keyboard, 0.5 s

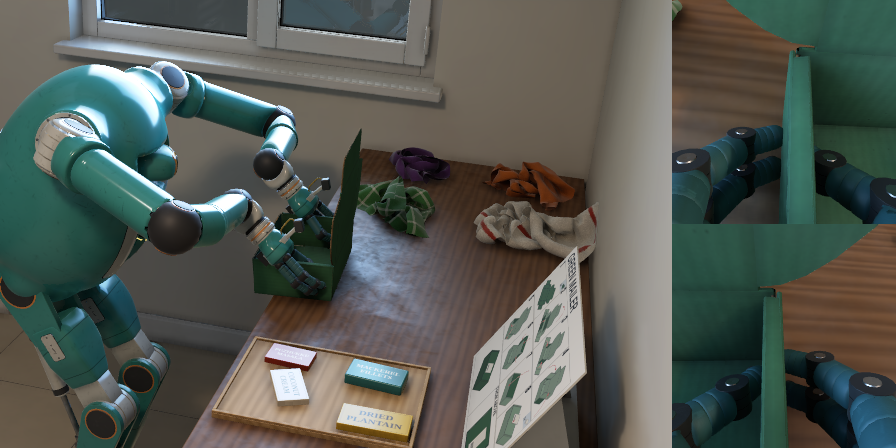R 22 929 1727, 75 63 -21, -19 -10 -98, 4, tips 0 -18 144, 12 3 145, -12 2 144. L 65 938 1978, 71 69 -14, -19 -1 -98, 4, tips 0 14 144, 12 -7 145, -12 -7 144. Base. Camera 1787, 3 41 91, 100 -7 0

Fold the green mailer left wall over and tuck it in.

R> x4 L> d1 f1 w3 i1 q1 l3 x4 thumb 0 -2 -1 index 0 1 0 middle 0 1 0
